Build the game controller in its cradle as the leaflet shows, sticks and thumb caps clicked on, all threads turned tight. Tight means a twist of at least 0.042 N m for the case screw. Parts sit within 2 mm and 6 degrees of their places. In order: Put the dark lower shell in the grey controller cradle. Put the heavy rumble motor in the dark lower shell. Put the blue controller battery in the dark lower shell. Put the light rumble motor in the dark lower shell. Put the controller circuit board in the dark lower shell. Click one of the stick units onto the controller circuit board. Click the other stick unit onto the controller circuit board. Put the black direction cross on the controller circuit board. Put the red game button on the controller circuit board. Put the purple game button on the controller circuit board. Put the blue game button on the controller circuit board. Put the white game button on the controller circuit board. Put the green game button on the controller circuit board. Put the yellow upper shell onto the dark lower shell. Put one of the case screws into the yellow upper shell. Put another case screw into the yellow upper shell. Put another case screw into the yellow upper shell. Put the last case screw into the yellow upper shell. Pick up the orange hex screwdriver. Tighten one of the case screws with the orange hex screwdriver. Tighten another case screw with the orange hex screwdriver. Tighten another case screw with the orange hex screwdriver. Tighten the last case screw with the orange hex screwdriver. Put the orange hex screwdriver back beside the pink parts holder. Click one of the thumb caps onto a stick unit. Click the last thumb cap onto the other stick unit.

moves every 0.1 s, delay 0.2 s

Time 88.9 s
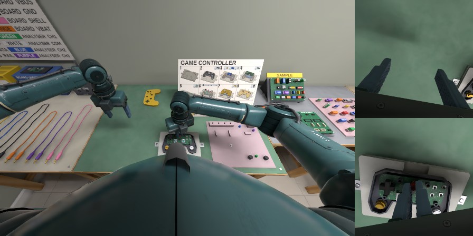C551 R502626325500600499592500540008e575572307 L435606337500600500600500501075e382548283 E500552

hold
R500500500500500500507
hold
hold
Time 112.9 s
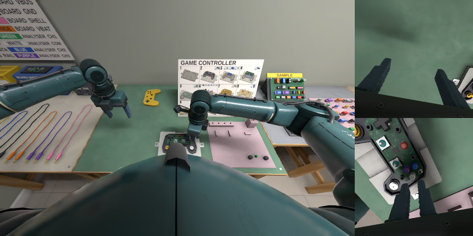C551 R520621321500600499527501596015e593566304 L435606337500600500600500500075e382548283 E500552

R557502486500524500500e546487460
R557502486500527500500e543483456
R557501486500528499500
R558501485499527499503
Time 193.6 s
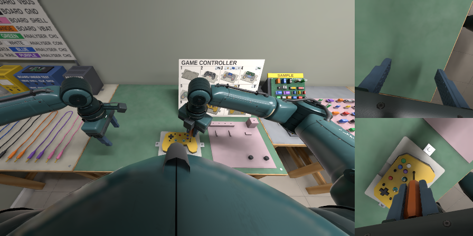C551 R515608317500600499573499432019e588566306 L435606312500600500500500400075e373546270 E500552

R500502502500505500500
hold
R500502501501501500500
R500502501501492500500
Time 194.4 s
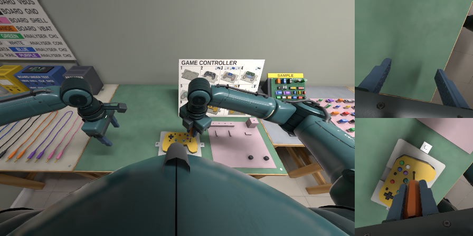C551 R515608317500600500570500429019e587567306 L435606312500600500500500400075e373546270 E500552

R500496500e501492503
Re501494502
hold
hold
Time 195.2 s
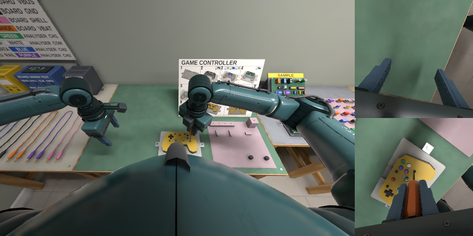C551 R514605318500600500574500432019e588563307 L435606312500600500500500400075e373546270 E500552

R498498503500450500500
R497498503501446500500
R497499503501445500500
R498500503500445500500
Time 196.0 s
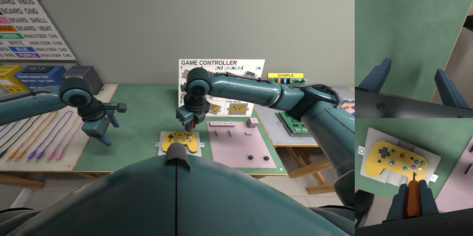C551 R512603320499600500575501566019e587556310 L435606312500600500500500400075e373546270 E500552

R498499503501445500500
R498499502501444500500
R498499502500445500500
R499499503500445500500e499492502
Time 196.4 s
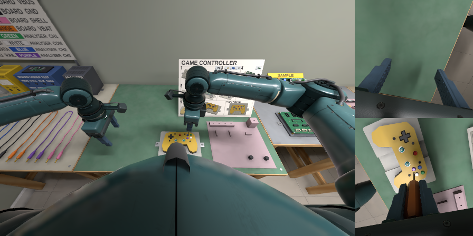C551 R512602321499600499501501600019e587553311 L435606312500600500500500400075e373546270 E500552

R499499503501445500500
R498499502501445500500
R498499502500444500500
R498499503500444500500
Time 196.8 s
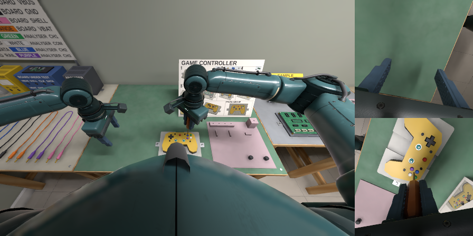C551 R511602323499600499427500568019e586551311 L435606312500600500500500400075e373546270 E500552

R498499503500445500500
R498499503500445500500e499493502
R498499503501444500500
R498499503501445500500
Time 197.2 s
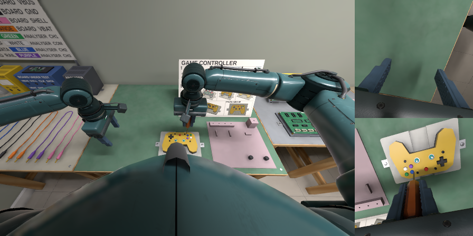C551 R510602324500600498400500491019e584549312 L435606312500600500500500400075e373546270 E500552

R498499504500448500500
R498499504500452500500
R498502504500466500500
R499504502500480500500
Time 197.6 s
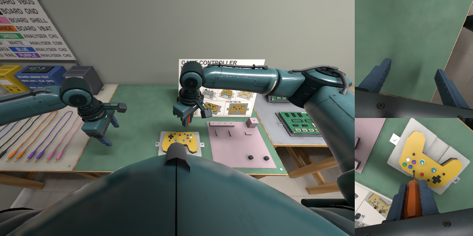C551 R509601325501600499438500422019e583546313 L435606312500600500500500400075e373546270 E500552

R499503501500491500500
hold
R500500500
R500500500500500500500
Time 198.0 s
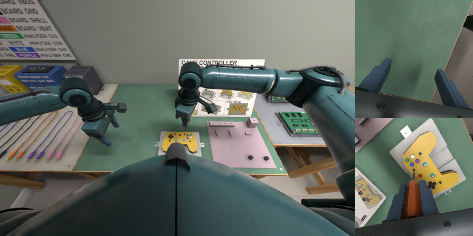C551 R509602326501600499461500408019e582546313 L435606312500600500500500400075e373546270 E500552

hold
R500500500
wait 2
R500505500
R500509500
R500510500
R500509500
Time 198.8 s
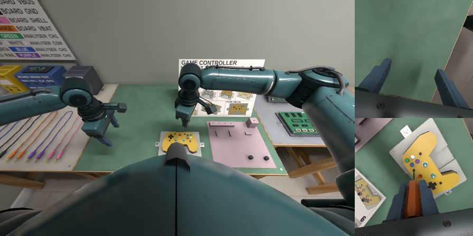C551 R509604326501600499461499408019e582547313 L435606312500600500500500400075e373546270 E500552

R500508500
R500507500500504500500
R500504500500524500500e500500500
R500502500499546499500
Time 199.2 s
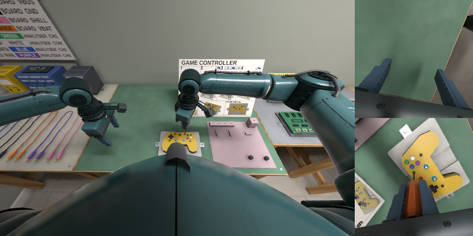C551 R509608326501600499460500408019e582549313 L435606312500600500500500400075e373546270 E500552

R500502500499556499500
R500502500500559499500
R500502500500559500500
R500502500500559500500
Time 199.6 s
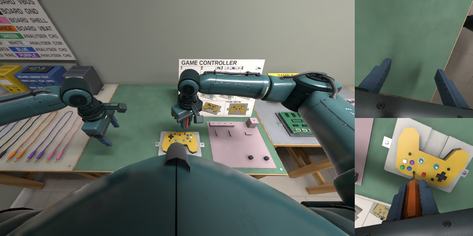C551 R509608326501600498412500453019e582550313 L435606312500600500500500400075e373546270 E500552

R500502500500559500500e502506498
R500502500500559500500
R500502500500559500500
R500502500500559500500
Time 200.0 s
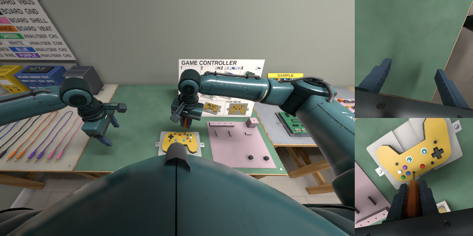C551 R508608326500600498412501548019e582554312 L435606312500600500500500400075e373546270 E500552

R500502500500559500500e501506498
R500502500500558500500
R500502500500558501500
R500502500500559501500
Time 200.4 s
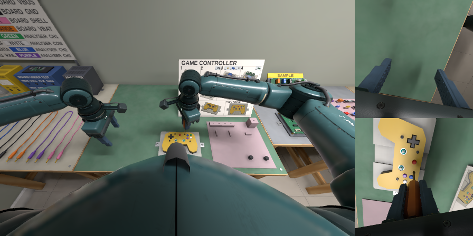C551 R508608326499600499471501596019e582556312 L435606312500600500500500400075e373546270 E500552

R500502500500559500500
R500502500500559500500e498508498
R500502501500559500500
R500502501500559501500
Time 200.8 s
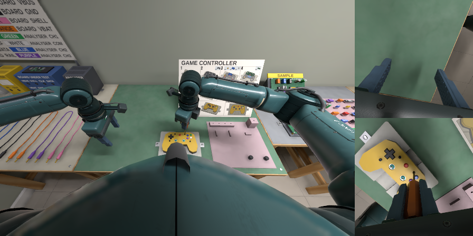C551 R508608326499600500555500583019e582560311 L435606312500600500500500400075e373546270 E500552

R500502500500559501500
R500502500500559500500e498510497
R500502500500559500500
R500502500500559500500e500501500
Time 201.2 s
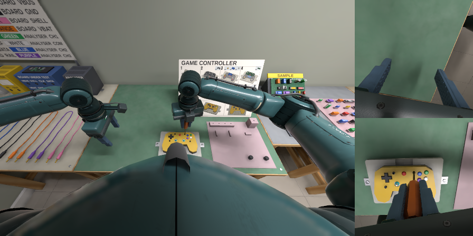C551 R508608327500600501599500510019e581564309 L435606312500600500500500400075e373546270 E500552

R500502500500558500500
R500502500500558500500e501497501
R500502500500559500500e501497501
R500502500500555500500
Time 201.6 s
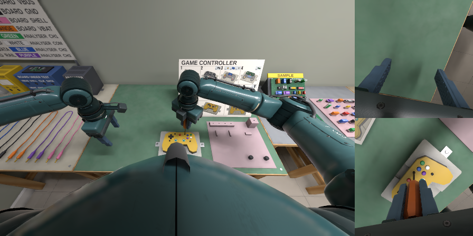C551 R508608327502600500571499430019e580566309 L435606312500600500500500400075e373546270 E500552

R500502500500535500500
R500502500500511500500
R500499500500495501500
R500497500500487500500
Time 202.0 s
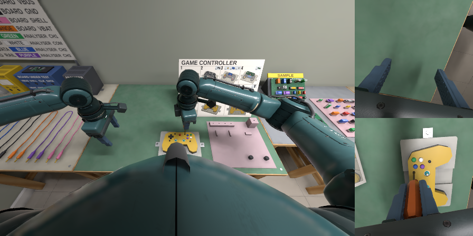C551 R508608327502600499516499401019e579566309 L435606312500600500500500400075e373546270 E500552

R501496500500490500500
hold
hold
hold
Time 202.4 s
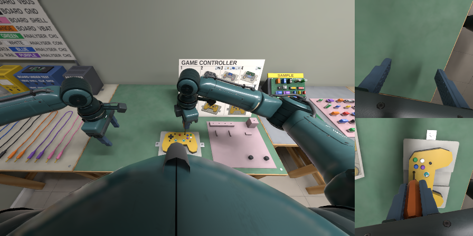C551 R509607326502600499529499404019e579565309 L435606312500600500500500400075e373546270 E500552

R499499500500475500500
R499499500500451500500e503488504
R500499500500444500500
R500499500500443501500
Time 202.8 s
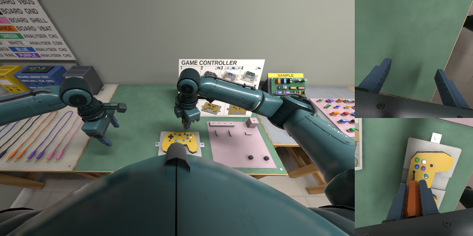C551 R508607326501600500552499415019e580565310 L435606312500600500500500400075e373546270 E500552

R500500500500442501500
R500500500500443500500
R500500500500443500500e501487503
R500499500500442500500
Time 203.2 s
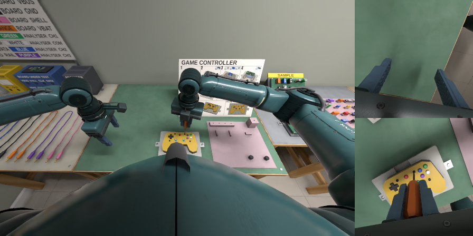C551 R508606326500600501599500484019e581560311 L435606312500600500500500400075e373546270 E500552

R500499500500442500500
R500500500500443500500
R500500500500443500500
R500500500500442500500
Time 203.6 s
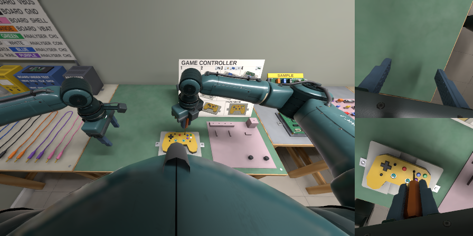C551 R508607326499600500575501566019e582556312 L435606312500600500500500400075e373546270 E500552

R500500500500442500500
R500500500500443500500
R500499500500443500500e500491502
R500499500500442500500
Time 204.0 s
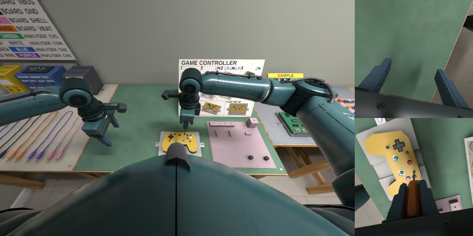C551 R508607326499600499498501600019e583553312 L435606312500600500500500400075e373546270 E500552

R500500499500442500500
R499500500500443500500
R500500500500442500500
R500500500500442500500
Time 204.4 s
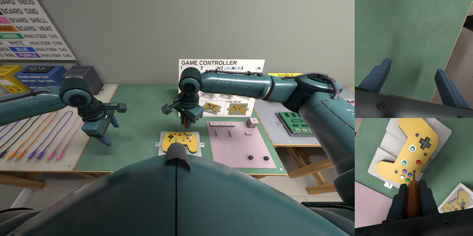C551 R508606326500600498423501563019e582550313 L435606312500600500500500400075e373546270 E500552

R500500500500443501500e501492501
R500499500500443501500
R501499500500442500500
R501500500500446500500
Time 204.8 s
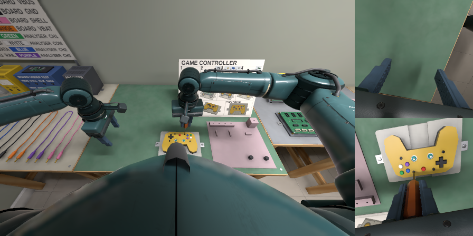C551 R508607326500600498402500481019e582548313 L435606312500600500500500400075e373546270 E500552

R500500500500467500500
R500500500500489500500
R500500500500498500500
hold
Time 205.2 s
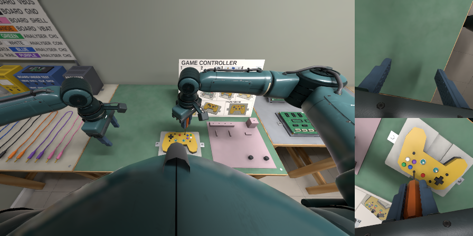C551 R508606326501600498431500428019e582547314 L435606312500600500500500400075e373546270 E500552

hold
R500502500
R500504500
R500505500
R500504500500504500500
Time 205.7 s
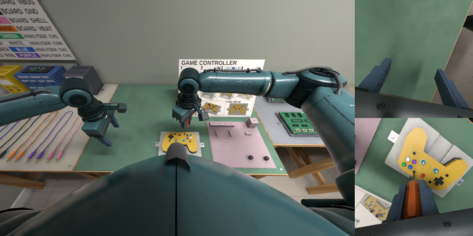C551 R509607326501600498431500427019e582547314 L435606312500600500500500400075e373546270 E500552

R500503500500525500500
R500502500500547500500
R500502500500557500500e501504499
R500502500500559500500
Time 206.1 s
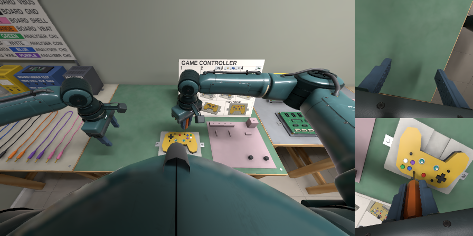C551 R508608326501600498415500447019e582548314 L435606312500600500500500400075e373546270 E500552

R500502500500560500500
R500502500500560500500
R500502500500560500500e500505499
R500502500500560500500
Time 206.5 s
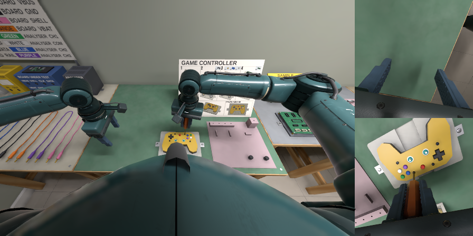C551 R508608326500600498405500532019e582550313 L435606312500600500500500400075e373546270 E500552

R500502500500560500500
R500502500500560500500
R500502500499559500500e499505499
R500502500499559500500
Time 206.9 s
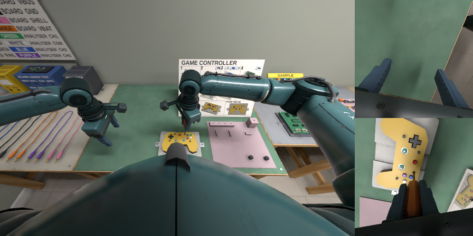C551 R508608326499600499466501594019e583553312 L435606312500600500500500400075e373546270 E500552

R500502500500560500500
R500502500500560500500
R500502500500560500500
R500502500500560500500
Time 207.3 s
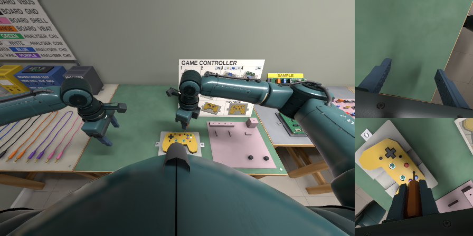C551 R508608326499600500552501585019e583556312 L435606312500600500500500400075e373546270 E500552

R500502500500560500500e498508498
R500502500500560500500
R500502500500560500500
R500502500500559500500
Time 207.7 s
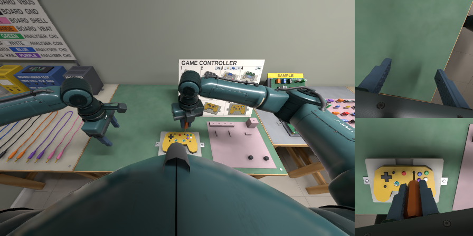C551 R508608326500600501599500513019e582560311 L435606312500600500500500400075e373546270 E500552

R500502500500560500500e497509498
R500502500500560500500
R500502500500560500500
R500502500500556500500
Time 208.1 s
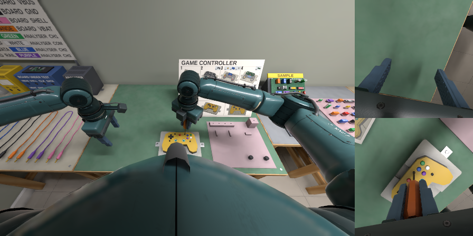C551 R508608326501600500572499430019e580564310 L435606312500600500500500400075e373546270 E500552

R500502500500535500500
R500502500500511500500
R500499500500495500500
R500497500500487500500
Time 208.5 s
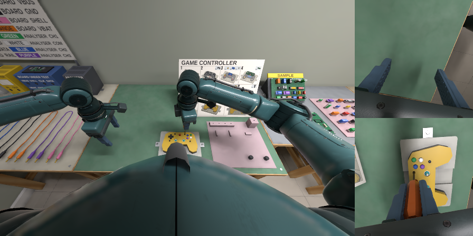C551 R508608326502600499516499401019e579568308 L435606312500600500500500400075e373546270 E500552

R500496500500490500500
R500498500500496500500
hold
hold
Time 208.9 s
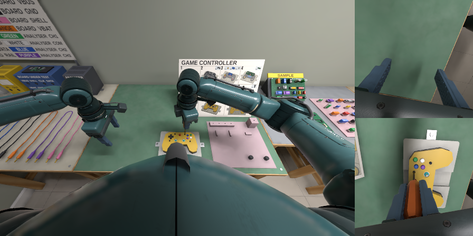C551 R508607326502600500529499404019e579567309 L435606312500600500500500400075e373546270 E500552

R500499500500476500500
R500499500500452500500e505487504
R500499500500444501500
R500499500500443501500
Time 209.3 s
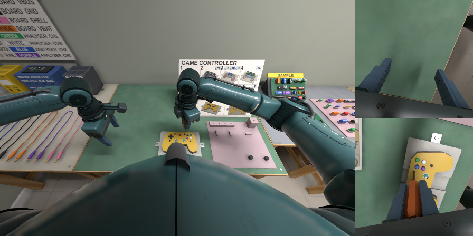C551 R508607326502600500552499415019e579566309 L435606312500600500500500400075e373546270 E500552

R500499500500443500500
R500500500500442500500
R500500500500442500500
R500500500500443500500e501488503
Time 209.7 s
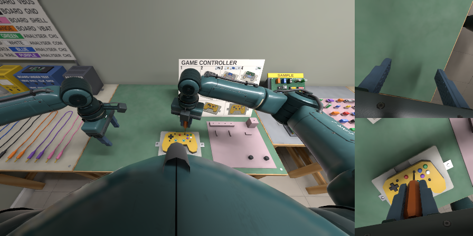C551 R508607326500600501599500484019e581561310 L435606312500600500500500400075e373546270 E500552

R500499500500443500500
R500499500500443500500
R500500500500442500500
R499500500500442500500
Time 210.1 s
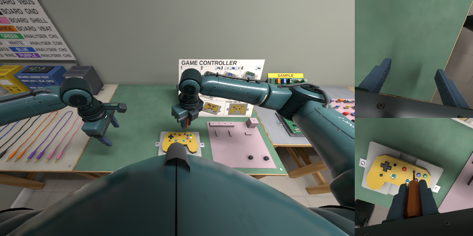C551 R508607326499600500576501565019e582557311 L435606312500600500500500400075e373546270 E500552

R500500500500442500500
R500499500500443500500
R500500500500443500500
R500500500500442500500e500491502
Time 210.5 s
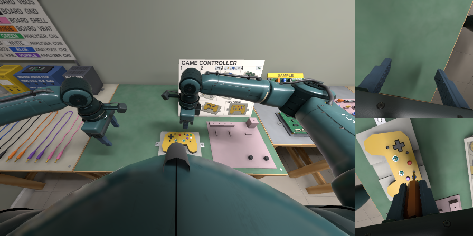C551 R508607326499600499498501600019e583555312 L435606312500600500500500400075e373546270 E500552

R500499500500442500500
R500499499500442500500
R500500499500443500500
R500500500500443500500
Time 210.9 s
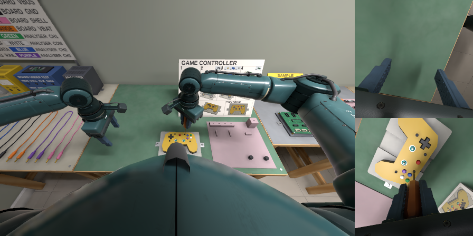C551 R508607326500600498422501563019e582551313 L435606312500600500500500400075e373546270 E500552

R500500500500442500500
R500500500500442501500e498491502
R500500500500442501500
R501499500500447500500
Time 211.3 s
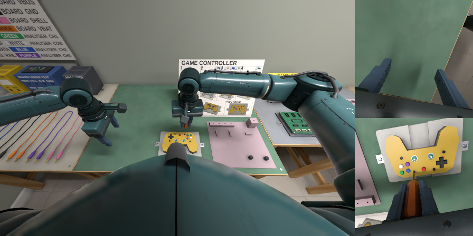C551 R508607326501600498402500481019e582549313 L435606312500600500500500400075e373546270 E500552

R501499500500467500500
R500500500500488500500
hold
hold
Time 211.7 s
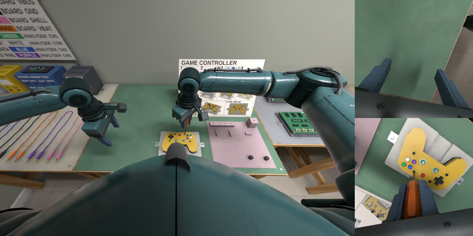C551 R509606326501600498431500427019e582547314 L435606312500600500500500400075e373546270 E500552

R500502500
R500504500
R500505500
R500504500500504500500
R500503500500525500500
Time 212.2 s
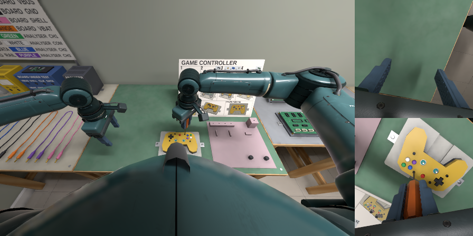C551 R509607326501600498432500427019e582547314 L435606312500600500500500400075e373546270 E500552

R500502500500547500500
R500502500500557500500
R500502500500559500500e500505499
R500502500500560500500
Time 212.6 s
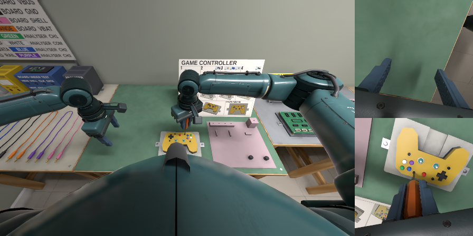C551 R508608326501600498410500456019e582549313 L435606312500600500500500400075e373546270 E500552

R500502500500560500500
R500502500500560500500
R500502500499560500500e502507498
R500502500499560500500
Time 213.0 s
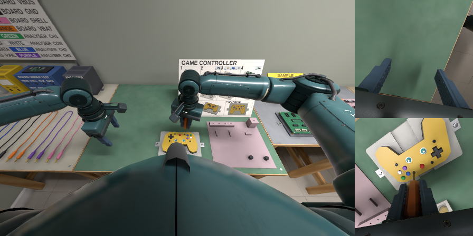C551 R508608326500600498409501542019e582552313 L435606312500600500500500400075e373546270 E500552

R500502500500560500500
R500502500500560500500
R500502500500560500500e500507498
R500502500500560500500
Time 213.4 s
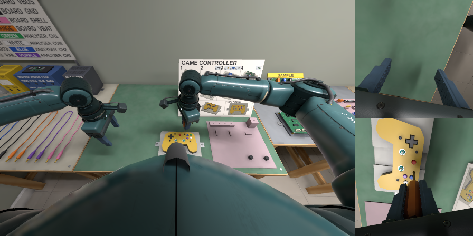C551 R508608326499600499476501597019e582554312 L435606312500600500500500400075e373546270 E500552

R500502500500560500500
R500502500500559500500
R500502500500560500500e498508498
R500502500500560500500
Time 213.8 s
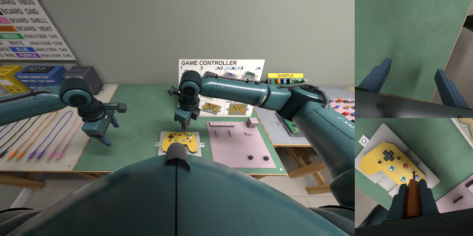C551 R508608326499600500561500579019e582558311 L435606312500600500500500400075e373546270 E500552

R500502500500560500500
R500502500500560500500
R500502500500560500500e498511497
R501502500500560500500
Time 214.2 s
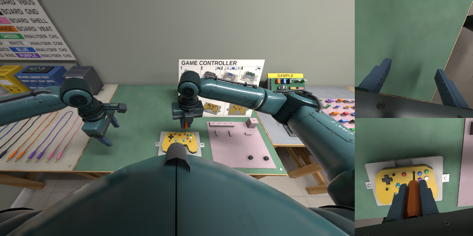C551 R508608326501600501600499502019e581562310 L435606312500600500500500400075e373546270 E500552

R500502500500560500500e500503499
R500502500500560500500e500499500
R500502500500556500500
R500502500500535500500
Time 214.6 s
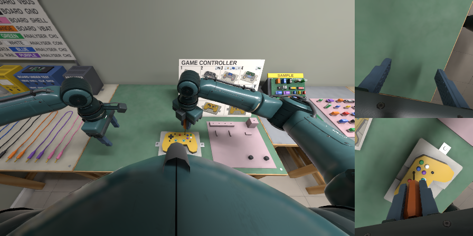C551 R508608326501600500564499423019e580565309 L435606312500600500500500400075e373546270 E500552

hold
R500499500500495500500
R500497500500487500500
R500496500500490500500
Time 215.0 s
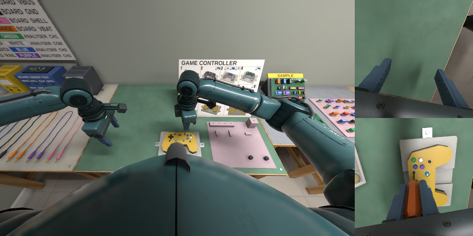C551 R508608326502600499518499402019e579567309 L435606312500600500500500400075e373546270 E500552

hold
hold
R500500500
R500500500500496500500
